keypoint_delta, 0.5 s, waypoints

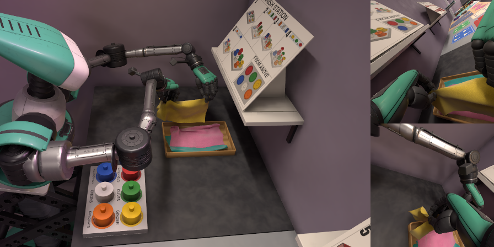R -17 743 1046, 6 99 11, 47 -13 88, 0, tips 15 46 121, 20 59 125, 4 62 125, -13 56 122, -28 58 109. L 159 740 1073, 19 96 -22, -60 29 74, 0, tips 15 -45 122, 21 -56 126, 4 -56 124, -13 -52 122, -27 -54 109. Base. Camera 1694, 6 64 77, 100 -10 0

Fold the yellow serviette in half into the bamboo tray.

R530505483513498523512494523t502510496i500489496m500495498r500501500l500500500 L513512513532485466531478469t503486494i500513495m501503498r500499500l500500500 B500500500
